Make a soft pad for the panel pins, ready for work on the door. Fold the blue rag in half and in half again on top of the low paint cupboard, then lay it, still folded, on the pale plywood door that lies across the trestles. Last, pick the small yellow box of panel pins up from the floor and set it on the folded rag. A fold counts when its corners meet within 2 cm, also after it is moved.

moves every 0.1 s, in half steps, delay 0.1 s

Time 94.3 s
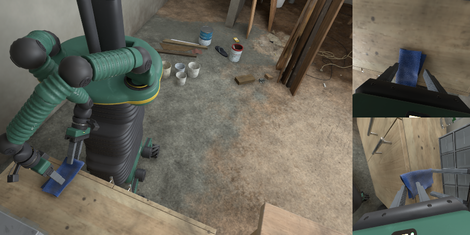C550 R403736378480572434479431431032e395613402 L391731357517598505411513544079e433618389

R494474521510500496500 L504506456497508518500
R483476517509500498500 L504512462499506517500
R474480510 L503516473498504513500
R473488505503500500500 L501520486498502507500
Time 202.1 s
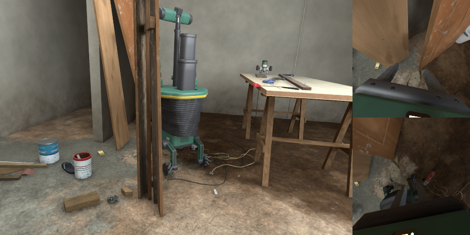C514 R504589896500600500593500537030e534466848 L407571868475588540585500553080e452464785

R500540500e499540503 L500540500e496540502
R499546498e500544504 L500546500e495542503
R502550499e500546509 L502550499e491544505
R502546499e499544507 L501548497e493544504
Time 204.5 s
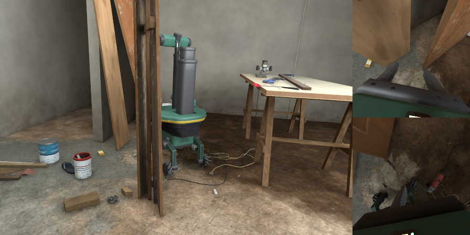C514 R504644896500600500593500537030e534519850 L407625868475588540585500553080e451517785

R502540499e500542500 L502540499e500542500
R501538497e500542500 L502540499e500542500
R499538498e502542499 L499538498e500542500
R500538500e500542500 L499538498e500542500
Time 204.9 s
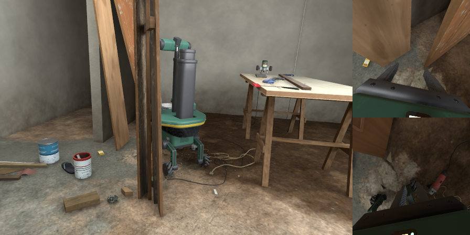C514 R505653896500600500593500537030e534528849 L407635868475588540585500553080e451526785

R500540500e500542500 L500540500e498542501
R500540500e498542501 L502540499e498542501
R500538500e500542500 L502538499e500542500
R500540500e500542500 L501538497e500542500
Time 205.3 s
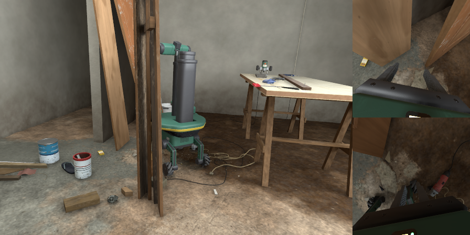C514 R504662896500600500593500537030e534537849 L407643868475588540585500553080e451535785

R502540499e500542500 L500538500e500542500
R501534497e500540496 L500536500e502542499
R502526499e501540490 L500528500e507542496
R500520500e502532492 L499520498e509532495
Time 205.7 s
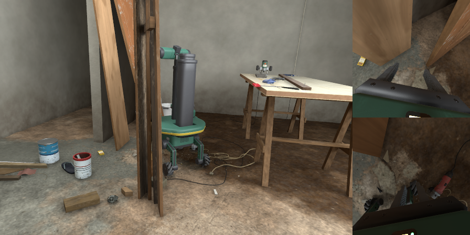C514 R505670896500600500593500537030e534546849 L407652868475588540585500553080e451544785

R500514500e501520497 L502512499e504520498
hold
hold
L499500498
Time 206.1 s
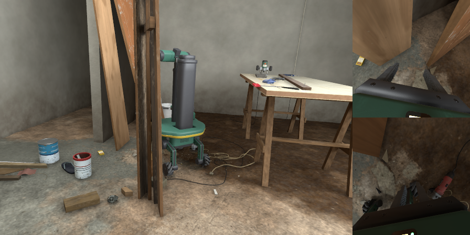C514 R505673896500600500593500537030e534551848 L407655868475588540585500553080e452549784

L499500498
hold
L499498498500500500505
L496504493
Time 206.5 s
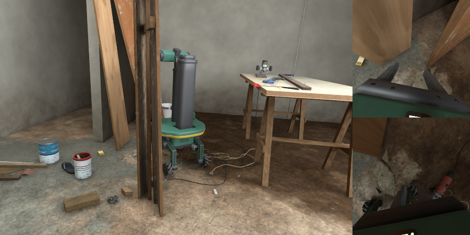C514 R505674896500600500593500537030e534551848 L407655868475588540585500553080e452549785

L490510485
L476524470
L464536456497500499500
L456548444
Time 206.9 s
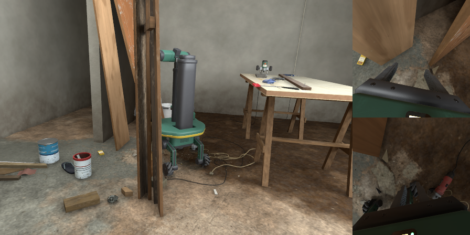C514 R505674896500600500593500537030e534551848 L403660864475588540585500553085e451549785

L450552438497502499500
L448554435496502497500
L448552435
L447552433497500499500
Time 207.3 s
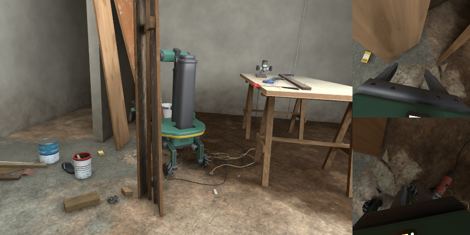C514 R505674896500600500593500537030e534551848 L394670853477590538585500552085e442550786

L449552432497500499500
L450554434497500499500
L449552437497500499500
L449552437496500500500
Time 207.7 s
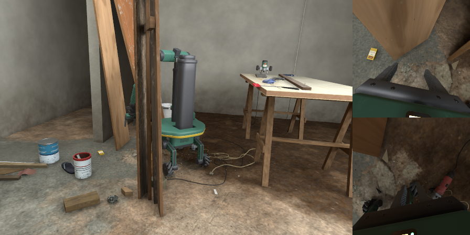C514 R504674896500600500593500537030e534551848 L382683837479591536585499552085e425555781

L449552437496502500500
L444554439497502499500
L440554444496500497500
L436552450
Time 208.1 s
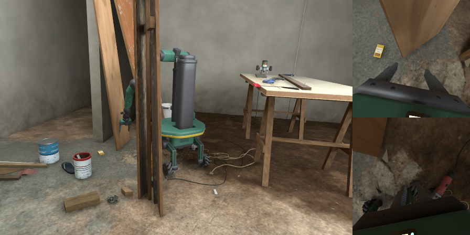C514 R504674896500600500593500537030e534551848 L370695824480592535586499551085e410563773

L432550455
L429550462502500504500
L425548471506500506500
L420546478508500507500
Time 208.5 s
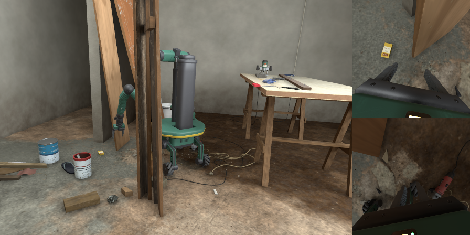C514 R504674896500600500593500537030e534551848 L355707816480592535586499551085e398575766

L414544485511500508500
L414542493511498508500
L411540496509498509500
L411540501509500509500e474590464
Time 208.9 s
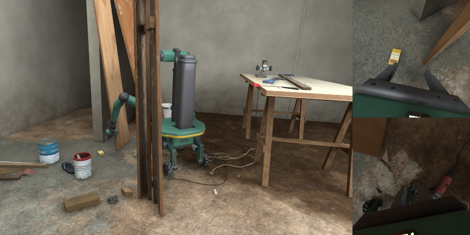C514 R504674896500600500593500537030e534551848 L337717813477588541586499551085e389591755

L411540501511500508500e478598464
L419542501511498508500
L429546504511498508500
L448550508508498507500
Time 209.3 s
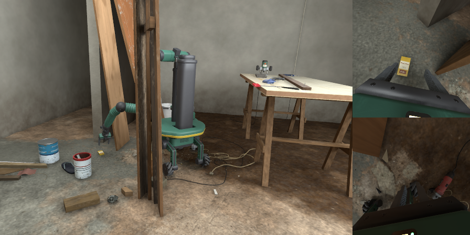C514 R504674896500600500593500537030e534551848 L320728812473584547586499551085e383612749

L462550509
L475550513
L485552515
L492546514
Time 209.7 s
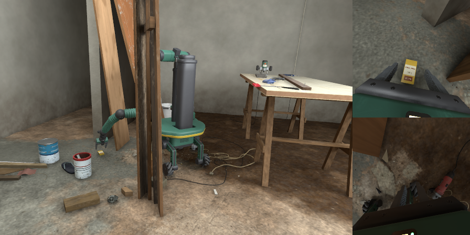C514 R504674896500600500593500537030e534551848 L312740814471582549586499551085e381629751

L494532510
L496516505
hold
hold
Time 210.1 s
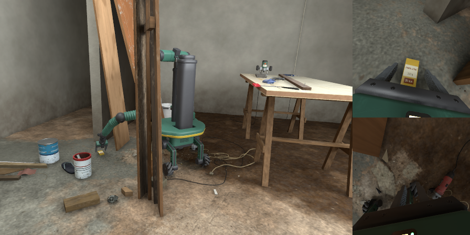C514 R504674896500600500593500537030e534551848 L311747816471582550586500551085e381637754

hold
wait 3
L499496503
hold
hold
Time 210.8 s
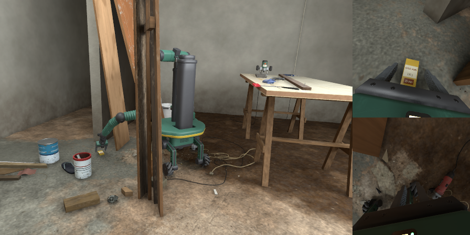C514 R504674896500600500593500537030e534551848 L311747816471582549586500551085e381637754

hold
L500502500500500500497
L500508500
L500516500500500500497
L500518500
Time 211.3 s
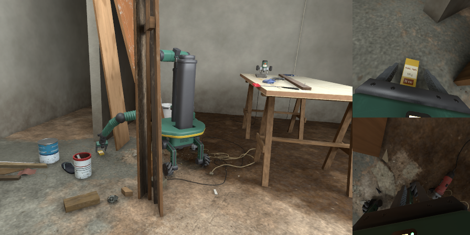C514 R504674896500600500593500537030e534551848 L311748816471582549586499551082e381639755

L500518500500500500497
L500512500
L500504500499500503497
L500498500
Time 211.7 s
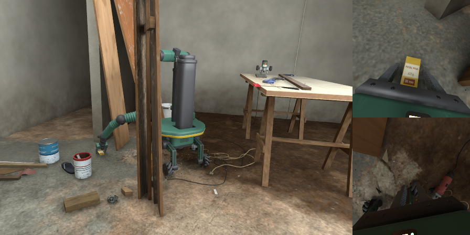C514 R504674896500600500593500537030e534551848 L311752816471582549586499551076e382643756

hold
L500496500500500500497
hold
L500496500500500500497
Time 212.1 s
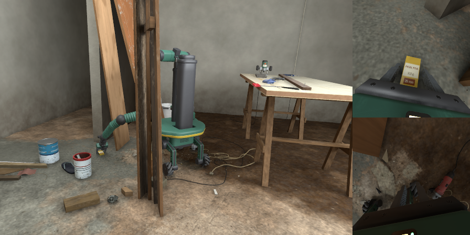C514 R504674896500600500593500537030e534551848 L311753816470582549586500551070e382643756

hold
L500496500500500500497
hold
L500496500500500500497
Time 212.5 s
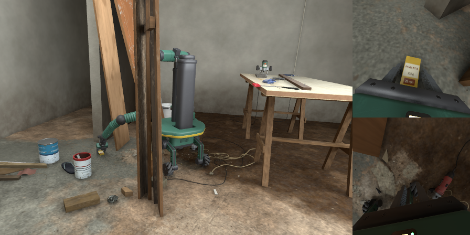C514 R504674896500600500593500537030e534551848 L311753816471582549586500551064e382643756

hold
L500496500500500500497
hold
L500496500500500500497
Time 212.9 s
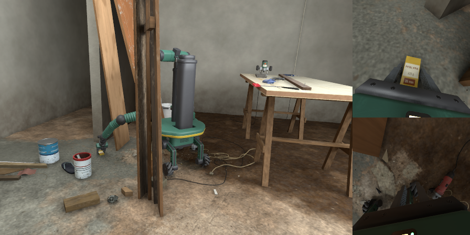C514 R504674896500600500593500537030e534551848 L311753816471582549586500551058e382643756

hold
L500494500500500500497
hold
L500496500501500502497
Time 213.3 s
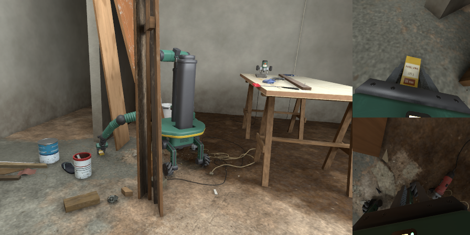C514 R504674896500600500593500537030e534551848 L311753816471582549586500551052e381643756

hold
L500496500500500500497
hold
hold
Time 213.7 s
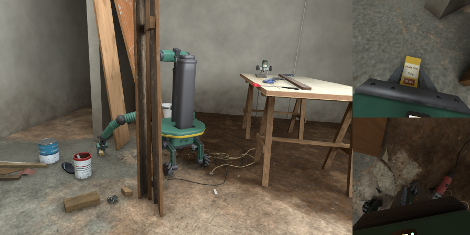C514 R504674896500600500593500537030e534551848 L311753816471582549586500551047e382643756

hold
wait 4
R500488500 L503484496
R499478498 L501468490
R501482497 L501448481
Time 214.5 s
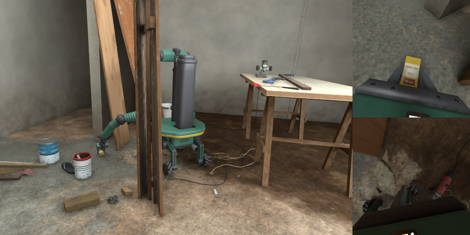C514 R504672896500600500593500537030e534551848 L311751816471582549586500551047e381642756

R502492499 L504436477
L506428478
L511426478
L520428482
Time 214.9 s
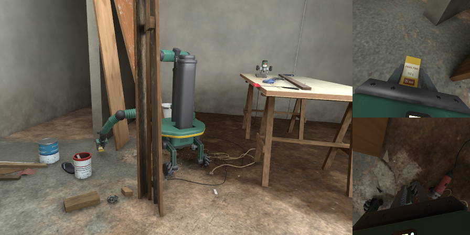C514 R504671896500600500593500537030e534550846 L312738811470582549586500551047e382630750

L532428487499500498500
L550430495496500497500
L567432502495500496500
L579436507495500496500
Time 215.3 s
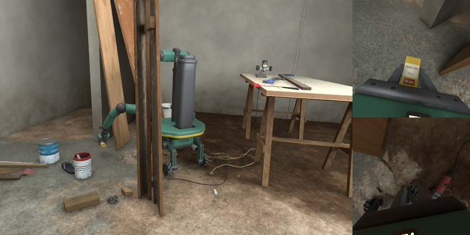C514 R504671896500600500593500537030e534550846 L321724809471583547586500552047e384613746

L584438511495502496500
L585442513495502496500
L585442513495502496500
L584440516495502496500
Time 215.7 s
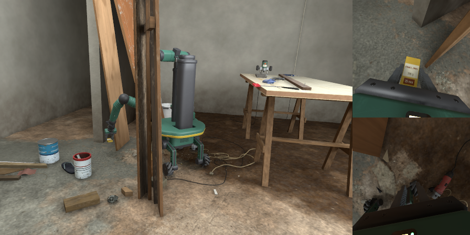C514 R504671896500600500593500537030e534550846 L338712811473586544586500552046e390593748

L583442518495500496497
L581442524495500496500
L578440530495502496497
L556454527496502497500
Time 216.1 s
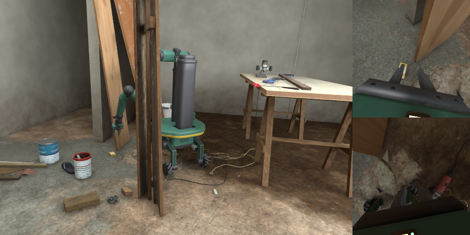C514 R504671896500600500593500537030e534550846 L355700815475588541585500552040e400576755

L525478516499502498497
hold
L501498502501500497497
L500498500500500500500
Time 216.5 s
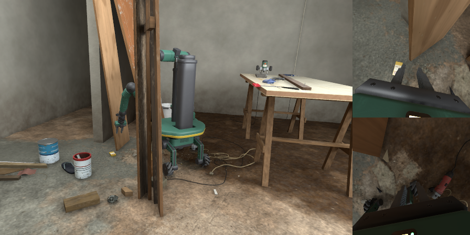C514 R504671896500600500593500537030e534550846 L360696818476588540586500551034e405569759

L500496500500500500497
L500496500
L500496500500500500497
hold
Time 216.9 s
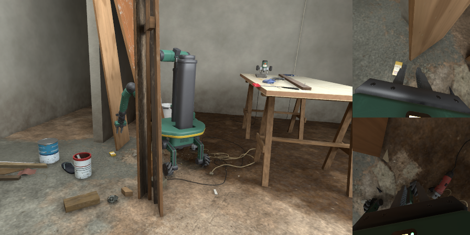C514 R504671896500600500593500537030e534550846 L360696818476589540586500551028e405569759

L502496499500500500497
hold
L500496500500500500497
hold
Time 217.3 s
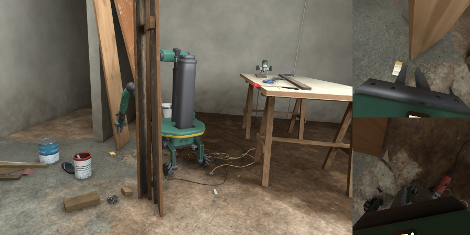C514 R504671896500600500593500537030e534550846 L360696818477589540586500551022e405569759

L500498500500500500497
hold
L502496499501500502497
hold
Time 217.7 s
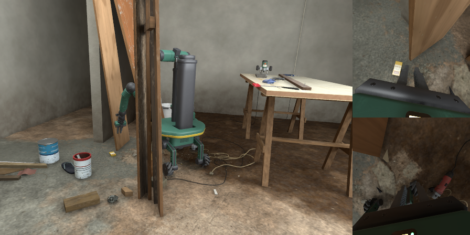C514 R504671896500600500593500537030e534550846 L360696818477589540586499551016e404570759

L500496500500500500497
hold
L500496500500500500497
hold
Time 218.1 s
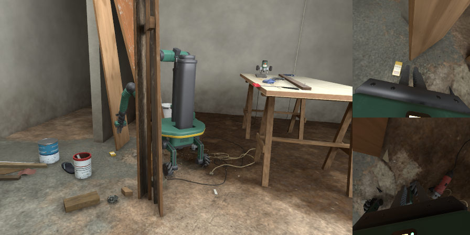C514 R504671896500600500593500537030e534550846 L360696818477589540586500551010e404570759

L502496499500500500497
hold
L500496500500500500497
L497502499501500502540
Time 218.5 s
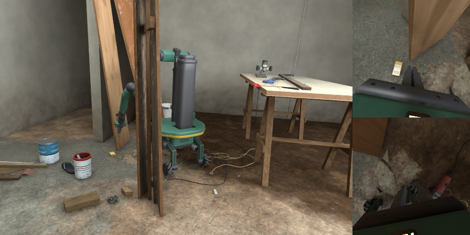C514 R504671896500600500593500537030e534550846 L360696818477589540586499551000e405569759

L495512498501500502540
L487528493501500502540
L478548489501500502540
L471564484503500501540
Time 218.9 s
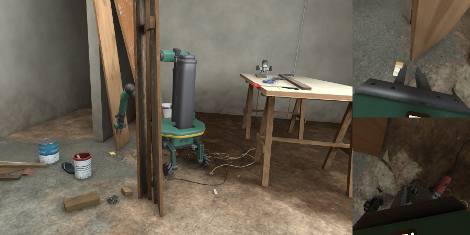C514 R504671896500600500593500537030e534550846 L359699817476588541586500551028e402572758

L467572482504500503540
L466576480502498504528
L464578481502498504500
L466578484502500504500
